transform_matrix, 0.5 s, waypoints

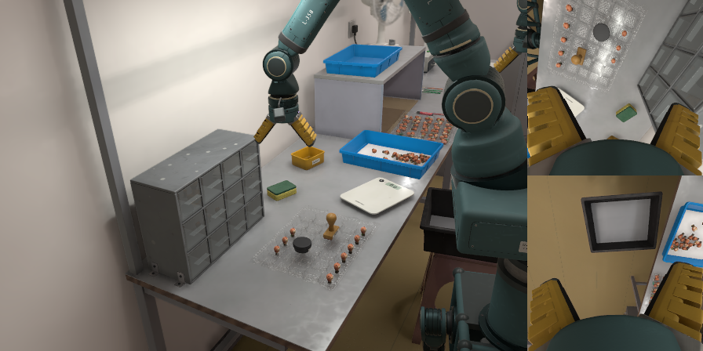R 521 10 348, 0 0 -100, 0 100 0, 87. L 68 582 290, 0 0 -100, 0 100 0, 87. Camera -941 293 741, 84 29 -45, 30 -95 -7
right matrix: -1.000 0.000 0.000 0.521 0.000 1.000 0.000 0.010 0.000 0.000 -1.000 0.348; gripper: 0.087
left matrix: -1.000 0.000 0.000 0.068 0.000 1.000 0.000 0.582 0.000 0.000 -1.000 0.290; gripper: 0.087

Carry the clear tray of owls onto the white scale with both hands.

right matrix: -0.998 -0.066 0.000 0.504 -0.066 0.998 0.001 0.033 0.000 0.001 -1.000 0.338; gripper: 0.082
left matrix: -0.993 -0.118 -0.001 0.054 -0.118 0.993 0.001 0.578 0.000 0.001 -1.000 0.276; gripper: 0.079
